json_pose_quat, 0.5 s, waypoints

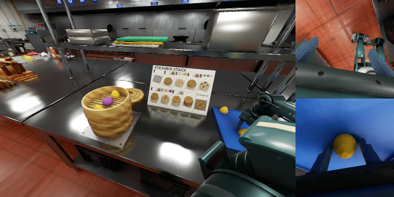R 125 -684 823, -1 0 -100, -100 7 1, 62. L 372 403 1208, 0 0 -100, 0 -100 0, 110. Base. Head -32 34. Camera 104 -47 1285, 70 -44 -56, -53 -85 0
{"right": {"position": [0.125, -0.684, 0.823], "rotation": [0.003, 0.684, -0.730, -0.002], "gripper": 0.062}, "left": {"position": [0.372, 0.403, 1.208], "rotation": [0.000, 1.000, 0.000, 0.000], "gripper": 0.110}, "base": [0.000, 0.000, 0.000], "head": [-0.558, 0.594]}

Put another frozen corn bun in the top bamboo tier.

{"right": {"position": [0.125, -0.684, 0.821], "rotation": [0.002, 0.683, -0.730, -0.001], "gripper": 0.037}}
